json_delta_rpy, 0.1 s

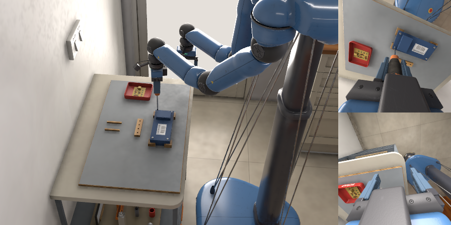R 311 -453 102, 0 0 -100, -100 8 0, 86. L 449 -188 189, 0 0 -100, -8 100 0, 33. Base. Camera 376 1392 1468, 1 -74 -67, -100 -1 0

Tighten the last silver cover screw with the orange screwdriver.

{"left": {"position": {"x": 0.0, "y": -1.3, "z": 0.0}, "rotation": {"roll": 0.0, "pitch": 0.0, "yaw": -12.3}, "grip": 0.00}}
